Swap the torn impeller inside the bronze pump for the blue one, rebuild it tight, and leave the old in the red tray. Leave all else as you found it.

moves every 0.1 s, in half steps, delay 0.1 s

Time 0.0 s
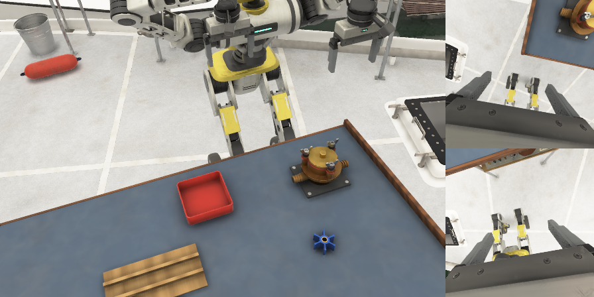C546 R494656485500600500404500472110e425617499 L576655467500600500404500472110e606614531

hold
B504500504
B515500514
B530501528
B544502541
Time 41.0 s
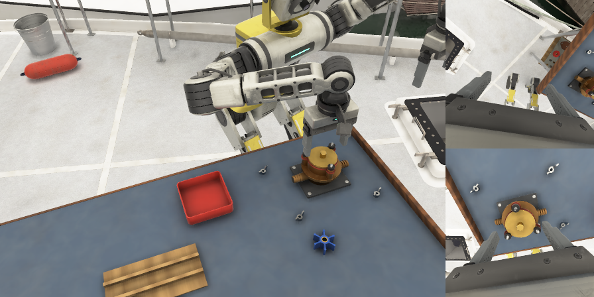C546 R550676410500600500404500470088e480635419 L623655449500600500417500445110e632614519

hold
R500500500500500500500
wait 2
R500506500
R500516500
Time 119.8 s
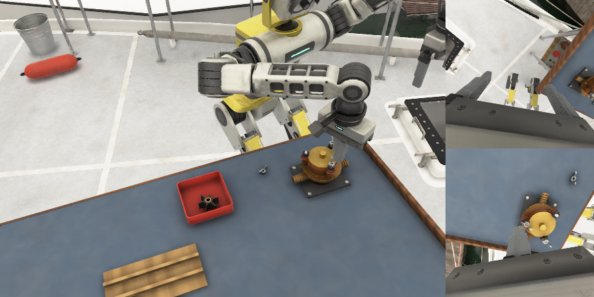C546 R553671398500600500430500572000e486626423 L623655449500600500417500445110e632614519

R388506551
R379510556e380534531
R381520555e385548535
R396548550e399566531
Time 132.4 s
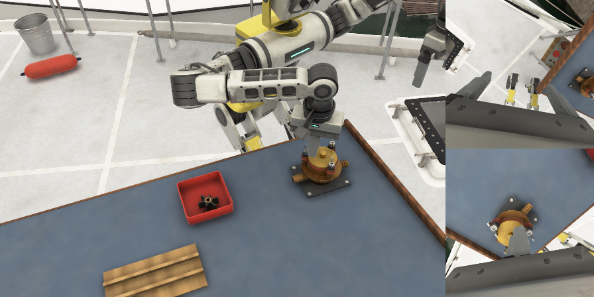C546 R542678408500600500406500535000e472631422 L623655449500600500417500445110e632614519

R499498498
R500484500
R499470503
R495476510
R490490516500498500528
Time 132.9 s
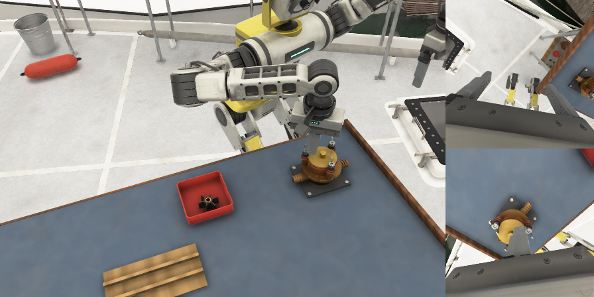C546 R542675408500600500406500535000e472630423 L623655449500600500417500445110e632614519

R487496519
R487496519
R492498513
hold
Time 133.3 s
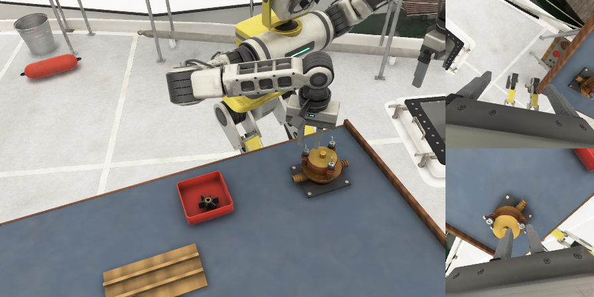C546 R539673412500600500406500534028e469630424 L623655449500600500417500445110e632614519

hold
hold
hold
R500506500
R500516500500498500500
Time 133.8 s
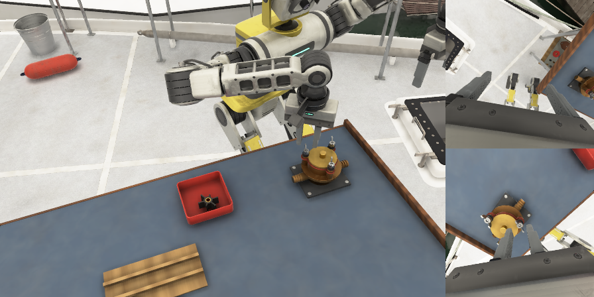C546 R539673413500600500406500534028e469630424 L623655449500600500417500445110e632614519

R500532500
R500542500e495510497
R500530500
R500510500500500500472
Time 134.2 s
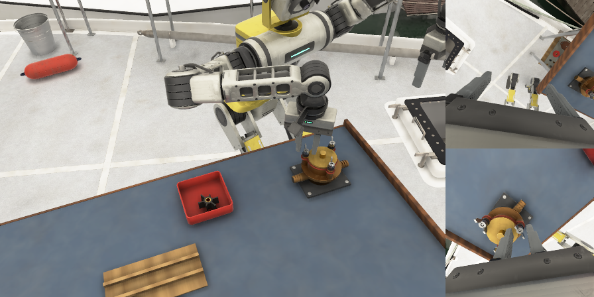C546 R539679413500600500406500534028e468632423 L623655449500600500417500445110e632614519

hold
hold
hold
R500500500500506500500
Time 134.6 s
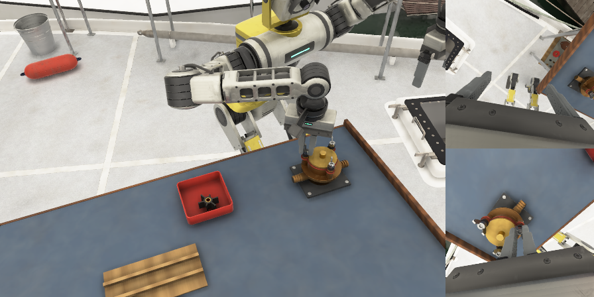C546 R539680413500600500406500534012e468632423 L623655449500600500417500445110e632614519

R500500500500532500500
R500500500500560500500
R500500500500574500500
R500500500500576500500e499486509
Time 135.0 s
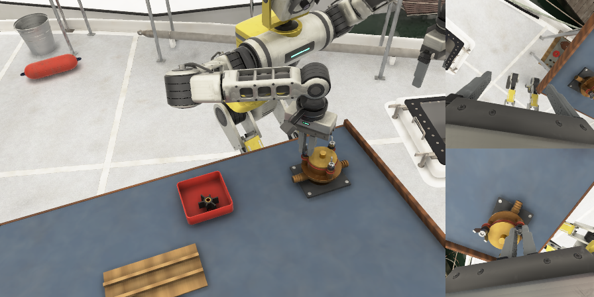C546 R539680413500600500420500560012e468632423 L623655449500600500417500445110e632614519

R500500500500576500500
R500500500500578500500
R500500500500578500500
R500500500500576500500e501484508
